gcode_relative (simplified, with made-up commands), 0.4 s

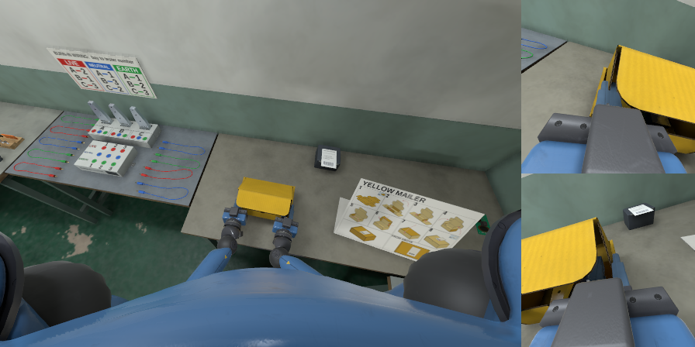R 423 -135 107, 94 -27 -19, -29 -96 -6, 18. L 476 77 109, 97 -19 -18, -17 -98 7, 2. Base. Camera 98 -1 944, 52 -2 -86, -3 -100 0

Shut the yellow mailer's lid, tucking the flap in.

T1 G91 G1 X-38.6 Y2.1 Z10.0 A0.0 B10.0 C2.5 S18.0
T2 G91 G1 X-0.4 Y-0.2 Z-0.5 A0.0 B0.0 C0.0 S0.0
